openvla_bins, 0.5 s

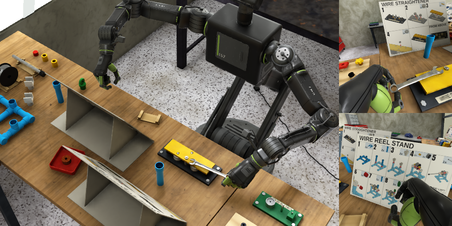R -233 -108 1953, 41 82 39, -63 57 -53, 8, tips 18 31 107, 18 63 108, 7 44 74, -10 40 66, -22 39 59. L 210 248 1756, -43 39 81, 59 -56 58, 6, tips 20 -31 107, 18 -59 106, 6 -46 62, -11 -43 55, -22 -42 50. Base. Camera 1497, -2 -68 -73

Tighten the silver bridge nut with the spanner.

128 128 128 128 128 128 20 128 128 128 128 128 128 128 128 128 128 128 128 128 128 128 131 119 136 128 113 112 0 128 128 128 128 128 128 128 128 128 128 128 128 128 128 128 128 128 128
